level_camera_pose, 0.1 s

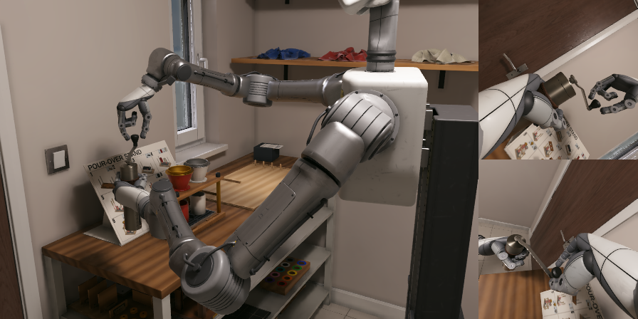R -312 300 1333, 2 100 0, -93 2 -38, 16, tips 15 28 134, 16 73 135, 7 47 77, -11 44 69. L -307 401 1261, -4 -17 98, 99 10 6, 0, tips 19 -44 121, 22 -46 100, 6 -36 94, -10 -33 86. Base. Camera 1564, 0 27 96, 100 1 0
R422575583502600500407502462016t500500500i500500500m500500500r500500500 L423600565496483598599510506000t500500500i500500500m500500500r500500500 B500500500

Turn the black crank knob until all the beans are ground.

R422575583502600500407502462010t501505500i500495500m500500503r500500502 L423600565496483599599510506000t509458478i498498457m500492464r501489467
